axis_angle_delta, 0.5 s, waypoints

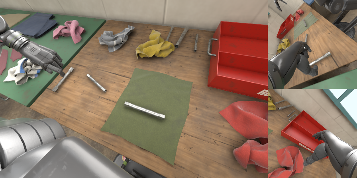R 458 -221 1004, 0 0 -100, 99 10 0, 96, tips 15 -12 123, 21 106 124, 4 106 125, -13 107 122, -28 104 102. L 259 523 850, 0 0 -100, -14 99 0, 38, tips 15 -10 115, 15 -82 113, 6 -44 74, -10 -40 66, -21 -39 60. Base. Head 30 47. Camera 177 41 1192, 40 34 -85, 49 -87 -12

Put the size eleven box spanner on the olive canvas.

right position: 0.0 0.0 0.0
left position: 0.0 0.0 -0.9; rotation: -0.41 0.91 0.08 0.5; gripper: 2.8; thumb: 0.1 -0.6 -0.8; index: 0.1 0.5 -0.6; middle: 0.0 0.0 -0.1; ring: 0.0 0.0 0.0; little: 0.0 0.0 0.0
head: -0.5 0.1
